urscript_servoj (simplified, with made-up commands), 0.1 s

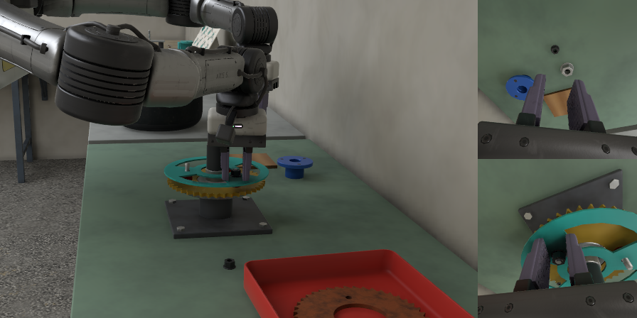R joints 75 46 -87 109 79 -83 -24, 489 -194 108, 0 7 -100, -100 5 0, 23. L joints 87 21 -93 92 87 -86 -41, 534 45 162, 0 0 -100, -93 38 0, 30. Torso joints 372. Base. Camera 419 -1238 418, 7 96 -27, 100 -6 3
right: servoj([1.3074, 0.8001, -1.5113, 1.8999, 1.3834, -1.4426, -0.4227])
right: rq_move(193)
left: servoj([1.5181, 0.3724, -1.6247, 1.6109, 1.5189, -1.5015, -0.7178])
left: rq_move(174)
set_torso([0.372])
set_base([0.000, 0.000, 0.0000])

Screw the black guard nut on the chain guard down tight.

right: servoj([1.3299, 0.7796, -1.5314, 1.8590, 1.4254, -1.4516, -0.9229])
